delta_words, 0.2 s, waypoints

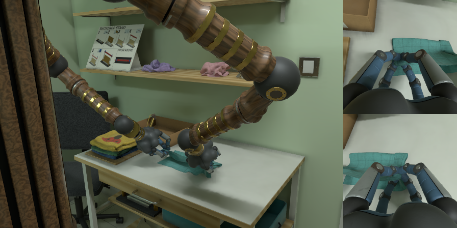R 139 560 1166, 33 64 69, 26 65 -72, 4, tips 0 -13 175, 10 -4 172, 2 10 173, -9 2 173. L -49 559 1312, 59 64 49, 76 -65 -7, 2, tips 0 11 176, 9 1 174, 0 -11 175, -11 -2 175. Base. Camera 617, -1 28 96, 100 4 0

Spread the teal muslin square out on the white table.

R left 2 down 4 near 2 tipaway 0 close 4t500515490i479504486m498479485r520499485 L left 2 down 5 near 2 tipaway 0 close 2t500483489i476499483m500525481r524502482 B500500500
